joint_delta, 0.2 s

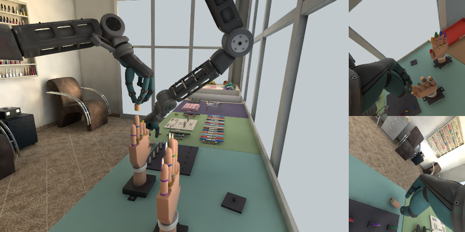R joints -24 33 -37 91 -42 -33 56, 267 -258 55, 10 -29 -95, 94 34 0, 15, tips 15 26 124, 15 68 125, 6 43 74, -10 40 66. L joints 18 23 -90 125 44 -81 -49, 42 -44 294, 5 6 -100, 80 59 8, 3, tips 15 -37 124, 24 -53 125, 6 -56 125, -10 -42 56. Torso joints 676. Camera -503 283 425, 72 -63 -28, -66 -75 2

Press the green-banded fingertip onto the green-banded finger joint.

R500500500500500500500499t500500500i500499500m500500500r500499499 L491485479455482533473497t501489497i499505498m501505498r500499500
